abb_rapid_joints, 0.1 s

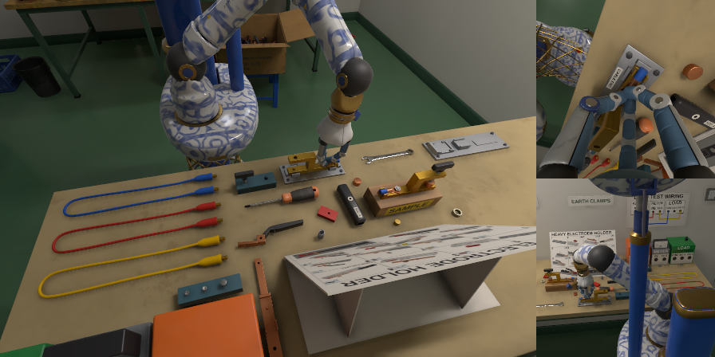R joints -91 46 -59 101 40 61 17, 361 340 43, 0 -8 -100, 100 2 0, 2, tips 0 -6 146, 11 -1 146, -2 9 147. Torso joints 449. Base. Camera 812 68 583, -61 14 -78, 22 98 1
MoveAbsJ [-91.2,45.8,-58.9,100.8,40.1,61.5,17.0], vmax, fine, tool0;
g_MoveTo 1.6;
Set_thumb [0.0,-6.1,145.7];
Set_index [11.0,-1.4,146.3];
Set_middle [-1.8,9.1,146.5];
Set_torso [449.2];
Set_base [0.0,0.0,0.0];

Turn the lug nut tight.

MoveAbsJ [-90.5,47.4,-57.8,100.6,41.1,60.6,17.1], vmax, fine, tool0;
g_MoveTo 52.9;
Set_thumb [0.0,26.7,118.7];
Set_index [-32.7,-19.2,102.3];
Set_middle [33.8,-19.2,101.8];
Set_torso [447.9];
Set_base [0.1,0.1,0.0];
